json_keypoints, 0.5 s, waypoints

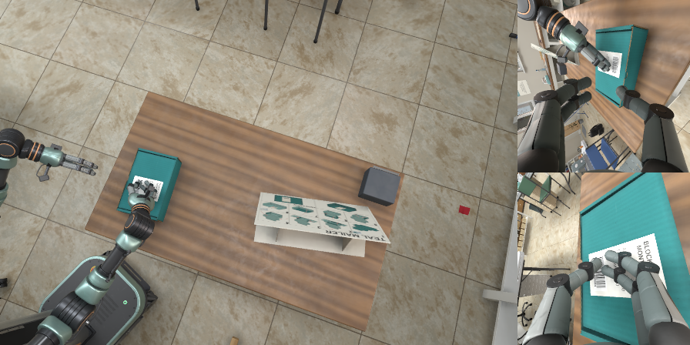R 684 8 95, 36 65 -67, 37 -76 -54, 1, tips 0 -11 145, 12 10 146, -12 3 144. L 611 132 212, 37 -70 -62, -28 55 -79, 35, tips 0 26 146, 12 -25 147, -12 -25 146. Base. Camera 781 -491 1327, 18 17 -97, 67 -74 -1
{"right": {"points": [640.9, -70.2, 174.6, 680.6, 15.9, 100.3, 688.2, 0.2, 89.1], "thumb": [0.0, -11.3, 145.4], "index": [11.5, 9.8, 146.5], "middle": [-11.5, 3.3, 144.4]}, "left": {"points": [566.9, 215.2, 286.4, 603.5, 146.7, 190.9, 618.8, 116.7, 233.9], "thumb": [0.0, 26.5, 145.6], "index": [11.5, -25.2, 146.8], "middle": [-11.5, -25.2, 146.3]}, "base": [0.0, 0.0, 0.000]}

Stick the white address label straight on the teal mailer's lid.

{"right": {"points": [639.5, -70.5, 211.3, 672.6, 26.7, 144.5, 690.3, -10.3, 117.4], "thumb": [0.0, -25.0, 145.3], "index": [11.5, 23.5, 146.5], "middle": [-11.5, 26.9, 147.1]}, "left": {"points": [569.1, 216.0, 284.4, 605.4, 147.4, 188.8, 620.9, 117.4, 231.8], "thumb": [0.0, 26.6, 145.5], "index": [11.5, -25.3, 146.8], "middle": [-11.5, -25.4, 146.2]}, "base": [0.0, 0.1, 0.000]}
